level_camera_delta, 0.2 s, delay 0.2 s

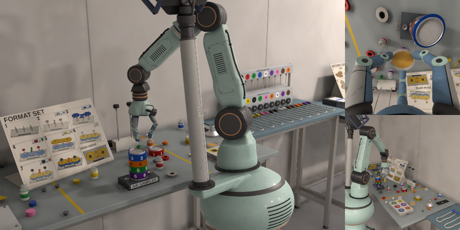R -135 523 1552, 0 100 0, -99 0 -16, 48, tips 0 -32 146, 29 16 146, -27 16 146. Base. Camera 1539, -1 27 96, 100 2 0

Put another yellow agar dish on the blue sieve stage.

R491492427499507500485t500508498i490494496m511494497 B500500500
